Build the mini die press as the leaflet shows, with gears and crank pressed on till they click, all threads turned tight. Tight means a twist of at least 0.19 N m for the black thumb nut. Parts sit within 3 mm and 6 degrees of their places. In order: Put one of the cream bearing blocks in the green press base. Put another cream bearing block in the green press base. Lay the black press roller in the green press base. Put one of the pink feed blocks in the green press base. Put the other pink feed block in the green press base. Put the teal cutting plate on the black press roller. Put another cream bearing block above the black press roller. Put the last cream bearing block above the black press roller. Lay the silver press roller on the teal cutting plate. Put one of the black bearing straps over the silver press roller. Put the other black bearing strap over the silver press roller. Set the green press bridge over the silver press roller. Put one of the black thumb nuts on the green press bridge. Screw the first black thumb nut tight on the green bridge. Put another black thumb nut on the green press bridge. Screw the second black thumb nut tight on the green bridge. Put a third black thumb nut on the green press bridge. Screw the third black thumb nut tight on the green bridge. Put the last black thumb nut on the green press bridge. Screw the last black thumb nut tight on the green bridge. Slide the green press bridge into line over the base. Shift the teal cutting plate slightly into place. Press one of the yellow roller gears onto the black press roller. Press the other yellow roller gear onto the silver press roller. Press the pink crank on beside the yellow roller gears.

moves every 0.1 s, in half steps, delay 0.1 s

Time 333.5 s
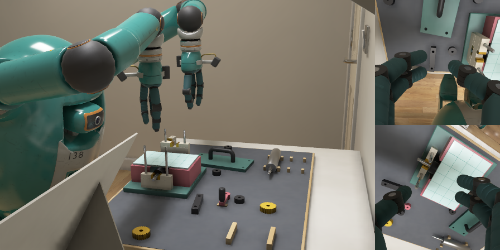C515 R475569526500600499471501596052t500460646i512530647m488529647e455525456 L502568576500600501468501405026t500522645i512479647m488479647e499509650

R504508608502464499500t500504499i500495499m500495499 L536486558
R502508609502464499500t500518495i500484496m500484496 L523492540500500500500
R504508608500464500500t500504499i500497499m500498499 L511496519
R504510608500464500500t500517495i500491497m500490497
R504510608502464499500t500495502i500508502m500508502e512498602
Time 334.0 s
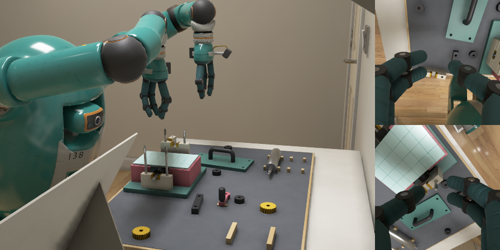C515 R477571558500600499438501579025t500477643i512519645m488519645e468525489 L510565589500600501468501405026t500522645i512479647m488479647e491514661

R503510607502464499500m500507502e504494604
R503508607502464499500
R504512608502466499500
R503530598502468499500
R503552582502472499500
